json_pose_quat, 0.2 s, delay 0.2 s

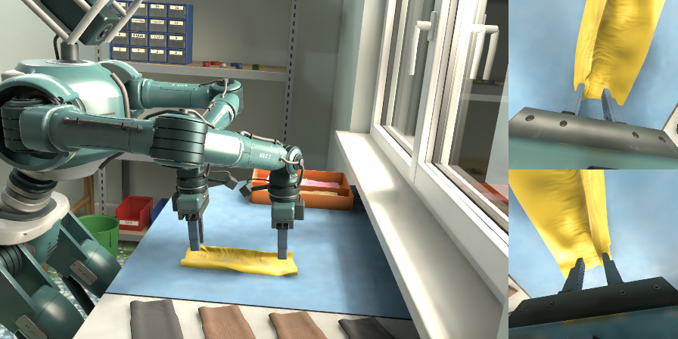R 534 -86 770, 6 1 -100, 2 100 1, 33. L 341 -83 771, 11 -1 -99, -3 -100 0, 33. Base. Camera 511 -1102 1242, -5 96 -28, 100 7 6
{"right": {"position": [0.534, -0.086, 0.770], "rotation": [0.030, 0.012, 0.999, 0.005], "gripper": 0.033}, "left": {"position": [0.341, -0.083, 0.771], "rotation": [0.003, 0.998, -0.013, 0.055], "gripper": 0.033}, "base": [0.000, 0.000, 0.000]}

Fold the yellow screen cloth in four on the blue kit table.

{"right": {"position": [0.533, -0.094, 0.816]}, "left": {"position": [0.345, -0.078, 0.816], "rotation": [0.003, 0.998, -0.013, 0.056]}}
